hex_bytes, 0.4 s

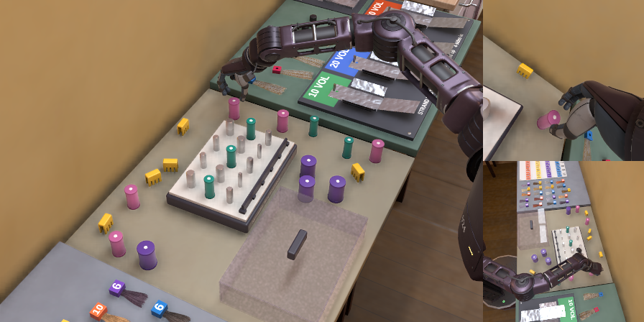R -23 973 1226, 0 100 0, -81 0 59, 36, tips 13 15 105, 20 63 105, 5 63 105, -8 34 55, -18 33 49. Base. Camera 1049, 0 70 71, 100 1 0

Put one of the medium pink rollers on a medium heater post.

7F97FF81D80D7F97EE8CF80080080080080080080080080080080080080A7FF80D800800800
